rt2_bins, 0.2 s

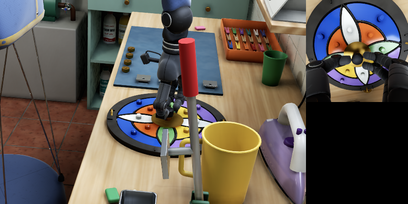R 728 -396 879, 0 0 -100, 20 98 0, 28, tips 0 -26 158, 15 25 160, -15 25 160. Base. Camera 869 -1579 1522, -14 88 -46, 98 19 7

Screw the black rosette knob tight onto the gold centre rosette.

0 129 127 128 128 128 202 209 128 128 128 128 128 128 128 128 128 128 128 128
